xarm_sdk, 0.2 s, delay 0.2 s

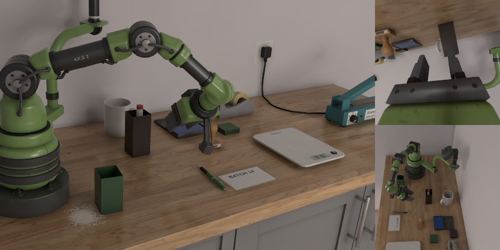R 280 240 130, -59 47 -66, -67 -74 6, 44. Camera 515 -860 580, -18 91 -38, 97 22 6
arm.set_servo_cartesian([279.9, 240.3, 129.6, 174.4, 48.5, -46.1])
arm.set_gripper_position(396)

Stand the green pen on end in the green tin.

arm.set_servo_cartesian([368.8, 198.5, 75.6, 177.8, 17.2, -49.2])
